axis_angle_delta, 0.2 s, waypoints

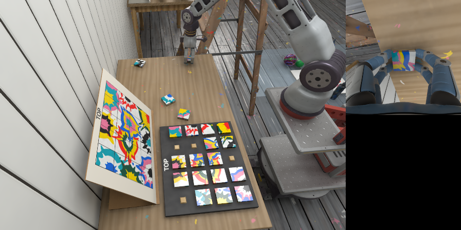R 718 -441 16, 1 -1 -100, 14 99 -1, 46, tips 19 -30 147, 18 32 147, -18 32 147, -18 -31 147. Camera 896 555 746, -5 -62 -78, -100 9 -1

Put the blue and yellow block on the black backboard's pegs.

position: 0.1 0.8 3.1; gripper: 3.1; thumb: 0.0 1.0 -0.3; index: 0.0 -1.5 -0.4; middle: 0.0 -1.5 -0.4; ring: 0.0 1.5 -0.4
